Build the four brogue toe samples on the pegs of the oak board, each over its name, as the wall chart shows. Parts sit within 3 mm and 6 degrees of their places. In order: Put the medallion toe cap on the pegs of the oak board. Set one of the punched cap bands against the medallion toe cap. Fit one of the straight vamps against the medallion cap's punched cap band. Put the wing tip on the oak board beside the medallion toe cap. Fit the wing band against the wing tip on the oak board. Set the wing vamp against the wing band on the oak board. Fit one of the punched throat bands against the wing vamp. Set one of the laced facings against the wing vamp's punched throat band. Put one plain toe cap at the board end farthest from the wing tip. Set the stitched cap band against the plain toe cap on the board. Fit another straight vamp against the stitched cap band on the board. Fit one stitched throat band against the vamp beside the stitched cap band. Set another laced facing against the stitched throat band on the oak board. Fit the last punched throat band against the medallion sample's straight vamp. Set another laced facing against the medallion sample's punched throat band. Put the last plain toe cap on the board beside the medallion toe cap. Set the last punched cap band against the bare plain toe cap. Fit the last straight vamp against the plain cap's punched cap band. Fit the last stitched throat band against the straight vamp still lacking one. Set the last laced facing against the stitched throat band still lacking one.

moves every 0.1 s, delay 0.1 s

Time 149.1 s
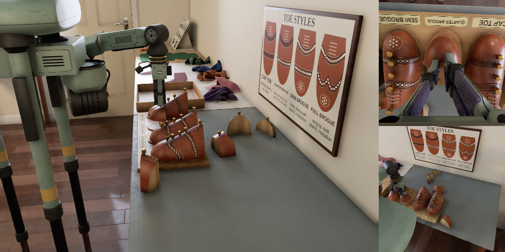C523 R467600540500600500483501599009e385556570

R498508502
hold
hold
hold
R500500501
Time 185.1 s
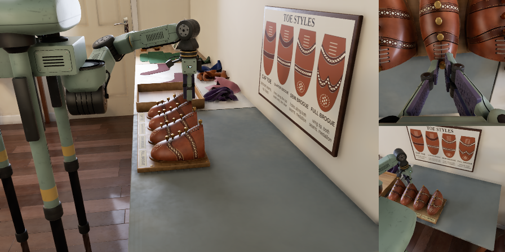C523 R496596545500600500493500600013e414556576

R500500500500500500540
R500500500500500500540
R500500500500500500540
R500500500500500500539
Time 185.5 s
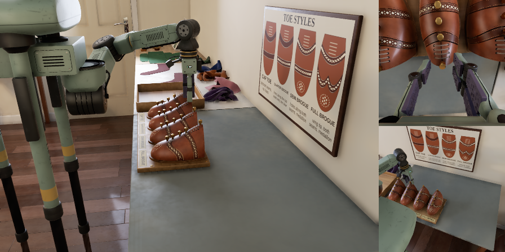C523 R496596545500600500493500600046e414556576

hold
hold
hold
hold
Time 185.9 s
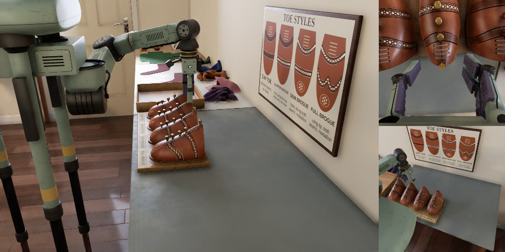C523 R496596545500600500493500600077e414556576

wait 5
R500498500
R499489499
R498478499
R492468499
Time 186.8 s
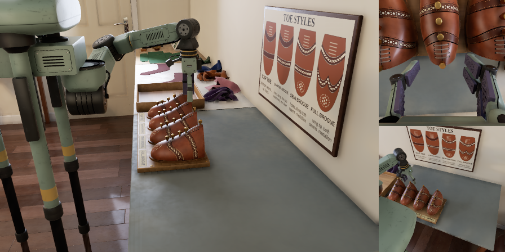C523 R496594545500600500493500600080e414556576

R483463498
R470463496
R460467494e469488493
R459473493e468490492
